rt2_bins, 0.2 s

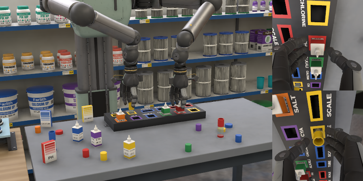R 292 74 89, 0 -1 -100, -100 2 0, 35, tips 0 -27 145, 23 25 146, 0 26 147, -23 25 146. L 374 290 78, 0 0 -100, 100 -4 0, 44, tips 0 30 145, 23 -32 146, 0 -32 146, -23 -32 146. Base. Camera 1972 -482 608, -91 32 -25, 33 94 -3

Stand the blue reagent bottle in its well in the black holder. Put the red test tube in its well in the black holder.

0 137 112 151 128 128 119 167 128 125 128 128 132 128 128 132 128 128 132 128 140 130 152 128 128 129 172 128 127 128 128 129 128 128 130 128 128 129 128 128 128 128
